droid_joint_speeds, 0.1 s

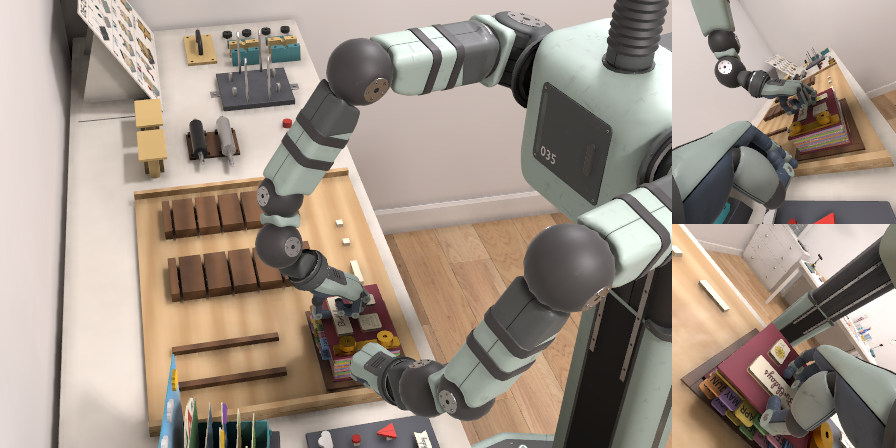R joints 105 -8 -10 83 -37 -54 -140, 399 -163 65, 0 0 -100, -97 25 0, 16, tips 14 19 91, 14 60 92, 6 36 60, -8 34 53. L joints 103 13 15 96 -37 -13 -70, 427 15 100, -21 -32 -92, -30 92 -25, 0, tips 18 -37 68, 14 -40 105, 5 -36 63, -8 -34 56. Torso joints 815. Base. Camera 905 812 1087, -36 -71 -60, -89 45 1

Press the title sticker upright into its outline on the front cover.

[0.18, 0.00, -0.03, 0.14, -0.05, -0.05, 0.00, 0.80, 0.000, 0.000, 0.000, 0.000, 0.000, 0.000, 0.000, 0.000, 0.000, 0.000, 0.000, 0.000, 0.00, 0.00, 0.00, 0.01, 0.00, 0.00, 0.00, 1.00, 0.000, 0.000, 0.000, 0.000, 0.000, 0.000, 0.000, 0.000, 0.000, 0.000, 0.000, 0.000, 0.000, 0.000, 0.000, 0.00]
